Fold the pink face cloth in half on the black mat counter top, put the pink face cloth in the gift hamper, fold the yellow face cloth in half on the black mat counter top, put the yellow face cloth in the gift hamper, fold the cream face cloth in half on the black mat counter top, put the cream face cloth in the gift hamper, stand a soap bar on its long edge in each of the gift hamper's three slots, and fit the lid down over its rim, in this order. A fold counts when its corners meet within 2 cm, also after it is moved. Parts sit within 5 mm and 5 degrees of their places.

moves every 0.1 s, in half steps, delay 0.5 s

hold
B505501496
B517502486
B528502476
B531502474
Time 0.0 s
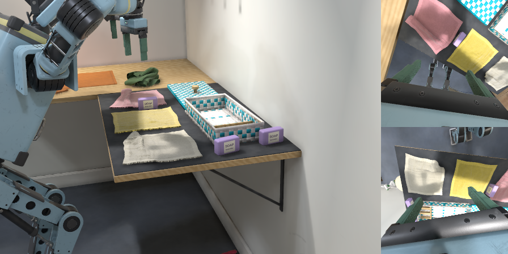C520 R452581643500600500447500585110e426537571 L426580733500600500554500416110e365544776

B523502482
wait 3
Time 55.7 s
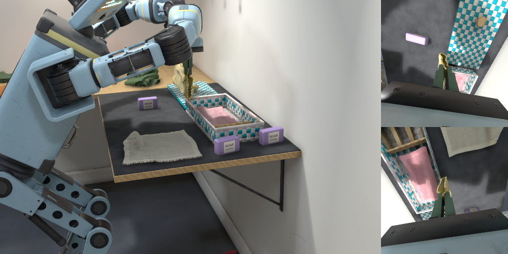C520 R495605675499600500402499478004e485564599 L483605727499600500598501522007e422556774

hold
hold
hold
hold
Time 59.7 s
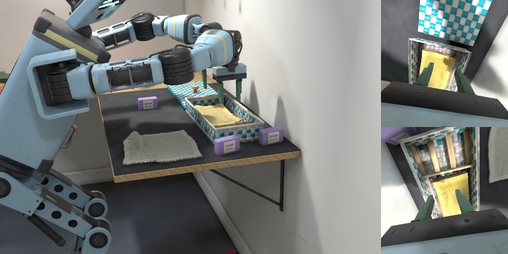C520 R531626652500600500403500474052e488578588 L518625704500600500597500525052e451567742

R485504476 L488506474
R475508451500502500500 L477508451
R466508430 L467510432
R457506415e483504401 L460508418
R452504410e475498399 L456506411
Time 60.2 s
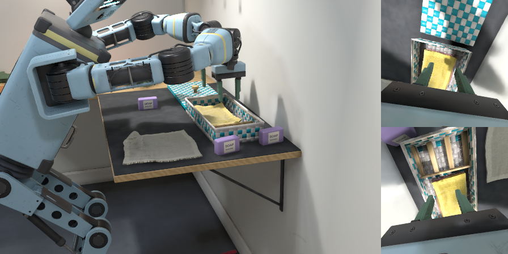C520 R531625652500600500403500474052e488577587 L517624704500600500597500525052e450567742

R450502408 L454504409500502500500
R453500406500502500500 L455500407
R453504406 L453502406
R452504408 L454502409498500500500
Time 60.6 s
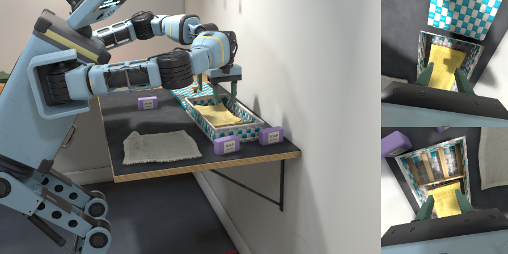C520 R524626640500600500403500475052e486579570 L511626692500600500597500525052e451566739

R450508408 L454508409
R454518411498500501500e441508422 L455516413e508494442
R462536427e447514438 L462534427500502500500
R472548446500502502500e457518455 L474548446
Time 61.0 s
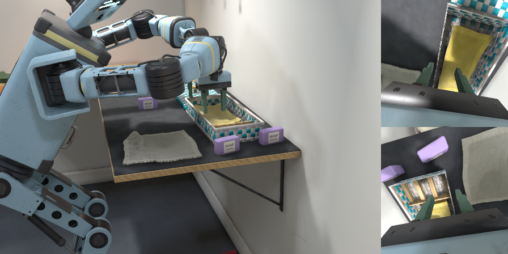C520 R514627620501600501403501476052e477580548 L501627672500600500597500524052e453564730

R483546467 L485544468
R494532484 L494530484
R497516495 L497516495
hold
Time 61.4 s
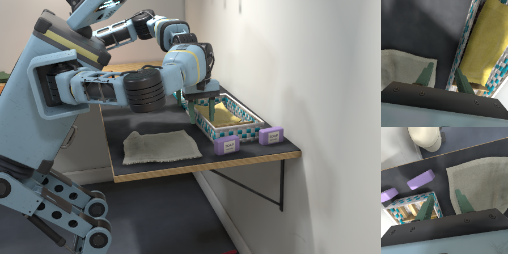C520 R503630600501600500403501476052e465583531 L491630652500600500597500524052e455563719

R500500500
hold
R500502500500500500496 L500500500500500500497
R502508500 L500508500
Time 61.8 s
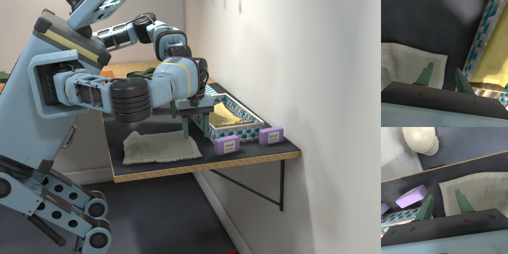C520 R500639594500600500403500477052e461585527 L487638646500600500597500523052e456567715

R501518502500500500491 L500518502500500500491
R503532503 L497532503
R505544503 L495544505500500500497
R505546503500498498500 L495548503
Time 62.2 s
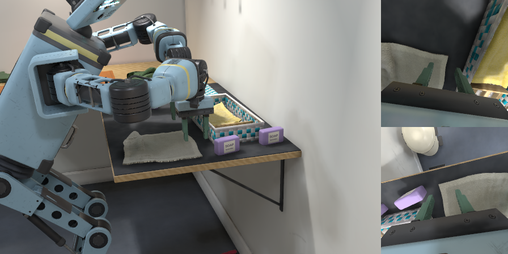C520 R500639594500600500403500477048e461585527 L487638646500600500597500523049e456567715

R501542502 L498542501
R500532502 L500532500
R500522500500500500490 L500520500502500500493
R496512499 L496510499
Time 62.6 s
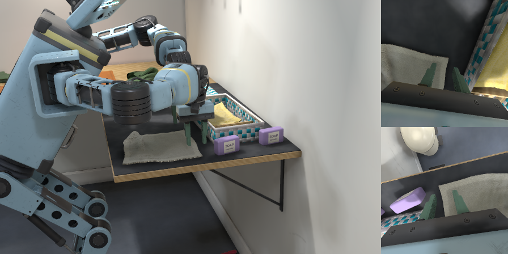C520 R500645594500600500403500477039e461588528 L487645647500600500597500523037e457570715

R492504498500500500481 L492504498500500500491
R488504497 L490502498
R489504495500500500471 L490500498500500500490
R493502496 L488502497
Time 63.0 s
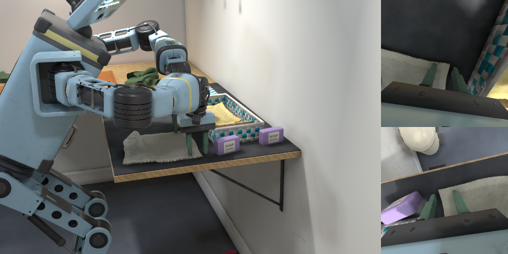C520 R501653595500600500403500476039e462590528 L487652647500600500597500523030e458574715

R492504498500500500493 L492502498500500500495
R490504498500500500495 L492502498500500500495
R492504498 L492502498
R492504498
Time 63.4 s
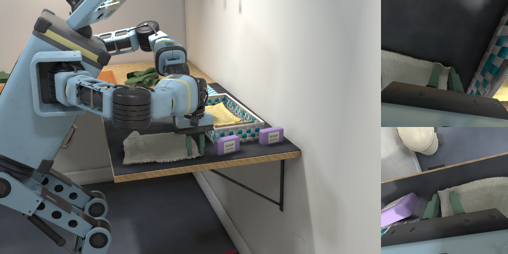C520 R498653594500600500403500476013e460590527 L484652646500600500597500523011e458574715

hold
R496504499500500502490
hold
R496502499 L496500499
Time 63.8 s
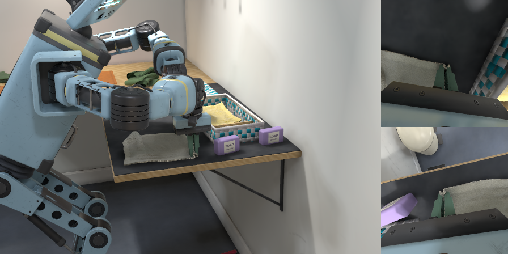C520 R497653594501600500403501476004e460590527 L483652646500600500597500523004e458573715

R492496498500500500500 L494494499
R488488497 L492486500
R484470498 L485468501500498500500
R477452501e492476492 L477452501
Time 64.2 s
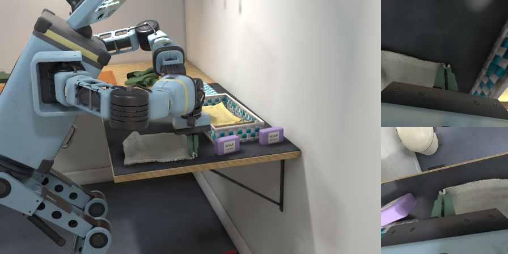C520 R497653594500600500403500476003e460590526 L483652646500600500597500523004e458573715

R468436503500498500500 L469436501e488456516
R464424504 L464422504500498500500e484446515
R467414508 L469412509e481444520
R473410516 L473410516e479450526
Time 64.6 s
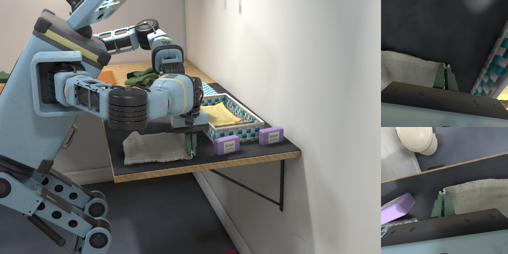C520 R495650593500600500403500476003e458590525 L481649646500600500597500524004e457571716

R482404524 L482402522e476450529
R489402528 L489402528e474452531
R494404532 L494404534e474458533
R497408536 L495406536e474462533
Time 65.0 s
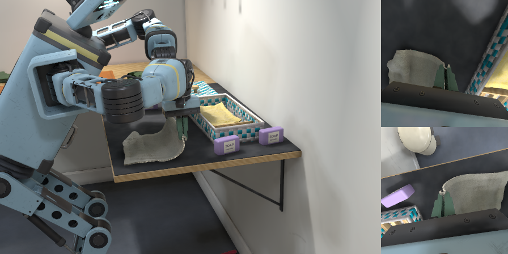C520 R488633595501600500403501475003e456583524 L474633647500600500597499525004e454560720

R503418548e539464551 L503416548e472468539
R512430561500498500500e545464562 L513430559e475478543
R522448569 L522450569500500502500e478490548
R530462573 L530462573
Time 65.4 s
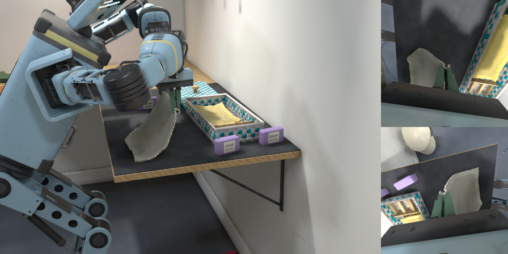C520 R485612601500600500403500475003e461574529 L471611653501600500597499525004e448550727

R533472574 L531470575
R533472574 L531474575
R533474576 L531476575
R532474574 L530476573
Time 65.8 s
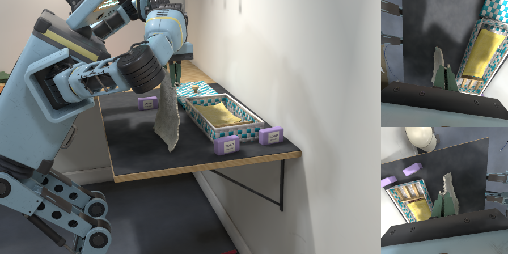C520 R487596613500600500403500475003e470566542 L473595665500600500597500525004e443545736

R528478562e514476563 L526478564
R523482551 L521482550
R514488534 L515488532
R510494519 L509494521
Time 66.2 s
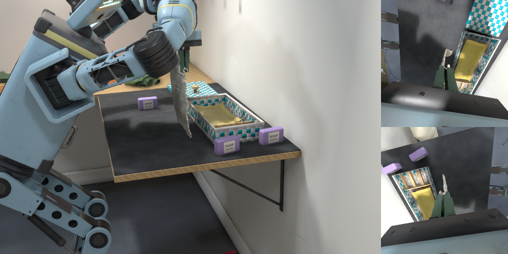C520 R495590629500600500403500475003e478561559 L480589682500600500597500525004e439546746

R504496507 L504496509
R501500502
R500500500
hold
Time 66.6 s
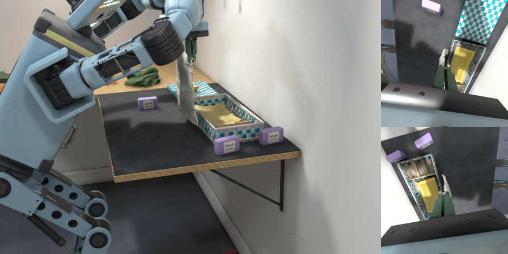C520 R500586641500600500403500475003e480557571 L485585693500600500597500525004e437547751

hold
hold
hold
hold
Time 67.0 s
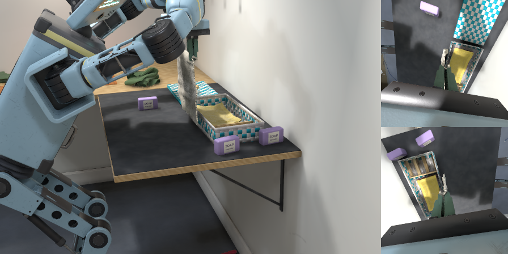C520 R500586642500600500403500475003e480557572 L486585694500600500597500525004e437547751

hold
hold
hold
hold
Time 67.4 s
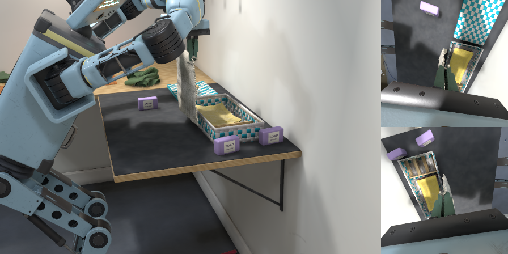C520 R500586642500600500403500475003e480557572 L486585694500600500597500525004e437547751

hold
hold
hold
R500512500 L500512500
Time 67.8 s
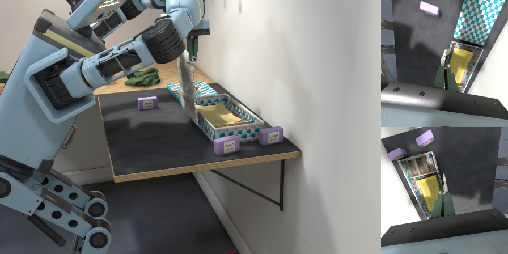C520 R500586642500600500403500475003e480557572 L486585694500600500597500525004e437547751

R498524500 L498526500
R497542497 L496544499e499512512
R489554495 L488556497
R469560492 L471560493
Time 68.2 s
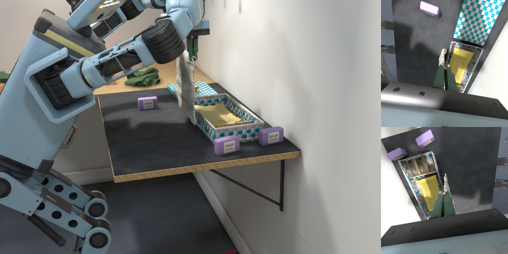C520 R500586642500600500403500475003e480557572 L486585694500600500597500525004e437547751

R451560488e498522467 L454560487
R444558484e496520466 L444558484
R442556484e497522470 L440556483
R442556484e498524475 L440556483
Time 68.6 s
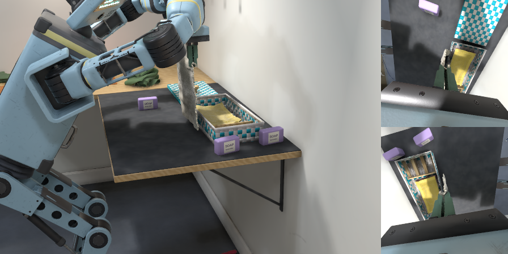C520 R499594642500600500403500475003e481561570 L484594694500600500597500525004e437549754

R440556485e497520477 L442556484
R440556485 L442556484
R440556483 L440556485
R442554484 L442554486500498500500
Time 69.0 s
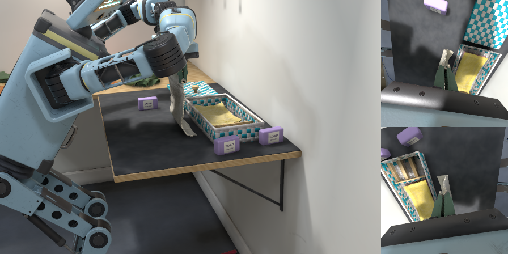C520 R487607639501600500403501475003e481566563 L473607691500600500597500525004e436553758

R448548487 L448548485e505504495
R462536489 L460536488
R475522492 L475522494
R488510497 L488510497
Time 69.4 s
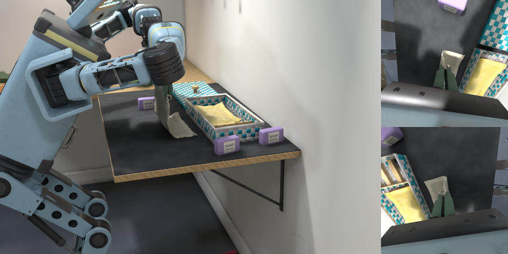C520 R474620635500600500403500475003e481571559 L460619687500600500597500525004e436556761

hold
hold
hold
hold
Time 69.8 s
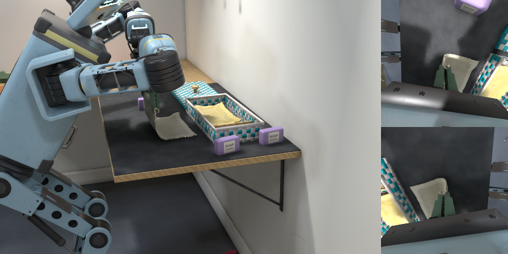C520 R465628633500600500403500475003e481575557 L450627685500600500597500526004e437557760

hold
R511502505500502500500 L512504503
R527508509 L527508509
R550516516e504506507 L548516516
R565526522 L563526521
R569540523 L567540522500502500500
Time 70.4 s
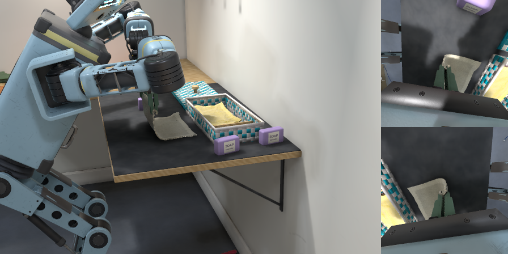C520 R465628633500600500403500475003e481575557 L450627685500600500597500525004e437558760

R563554519 L563554519
R556562516 L556562516e516532492
R547562511 L548564514
R533548508 L535548508
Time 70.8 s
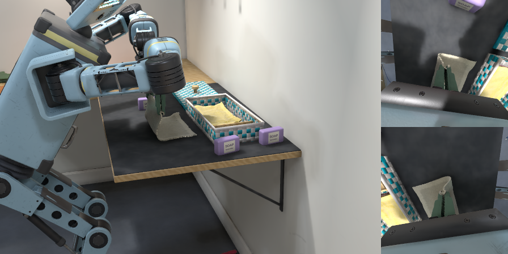C520 R475631636500600500403500475003e482577559 L460631688500600500597500525004e438562761

R521530505e502510509 L521530505
R510514502e500500500 L510514502
hold
R500502500
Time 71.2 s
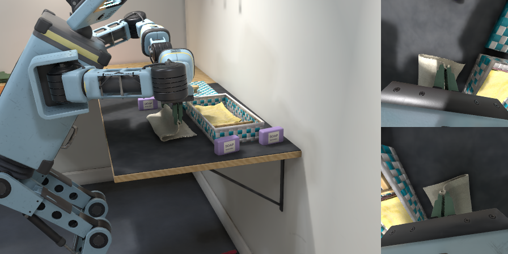C520 R487644639500600500403500475003e484585563 L472644691499600500597501525004e442570760

hold
hold
hold
R510504500502500500500 L508504502502498500500
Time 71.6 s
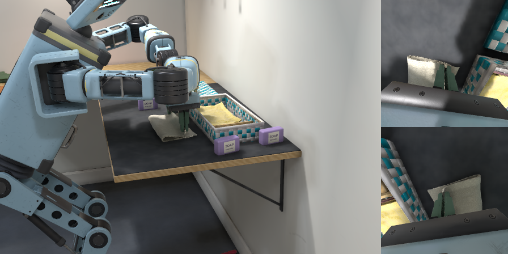C520 R490649640500600500403500475003e484586563 L475648692500600500597500524004e443572759

R522508503 L516508502
R524506504 L520508503
R521502505500498500517 L519502505500500500516
R521500505 L519500505
R521500505500500500525 L521500505500500498527
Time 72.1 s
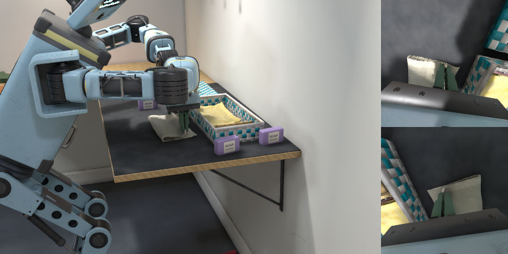C520 R490649640500600500403500475003e484586563 L476648692500600500597500525004e443572759

R523500506 L523500508
R524500504500500500492 L522500511500500500493
R523502499 L521502513
R521506497500500500475 L518504512500500500475
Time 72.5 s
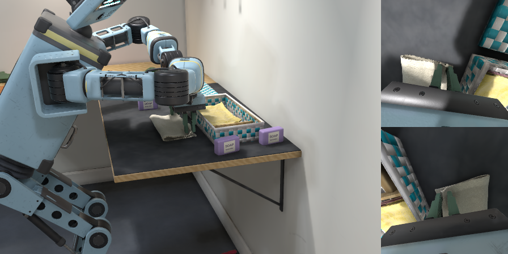C520 R496650641500600500403500475020e485587565 L480649693500600501597500525020e444573758

R513510497 L508510508
R504510499 L503510503
R500494500 L500494500
R496474499500500498503 L497474497500500500504
